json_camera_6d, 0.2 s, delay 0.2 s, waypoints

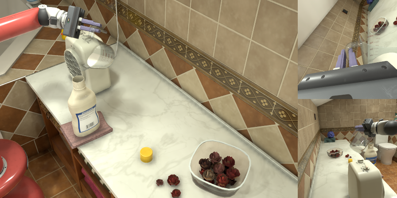R -189 -263 1211, 95 25 -20, -24 97 7, 10. Camera 1004, 0 -76 -65
{"arm": {"position": [-0.189, -0.263, 1.211], "rotation": [-0.214, 0.015, -0.977, -0.245, 0.967, 0.068], "gripper": 0.010}}

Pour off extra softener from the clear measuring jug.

{"arm": {"position": [-0.205, -0.258, 1.184], "rotation": [-0.244, 0.171, -0.955, -0.192, 0.956, 0.220], "gripper": 0.000}}
